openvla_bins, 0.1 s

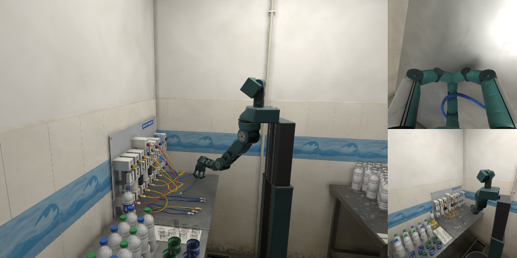R 41 423 2118, -15 87 48, -13 46 -88, 0, tips 0 -7 137, 5 3 138, -7 4 138. Base. Camera 849, 1 -98 -20

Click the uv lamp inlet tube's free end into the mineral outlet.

126 129 133 129 127 129 0 128 128 128 128 128 128 128 128 128 128 128 128
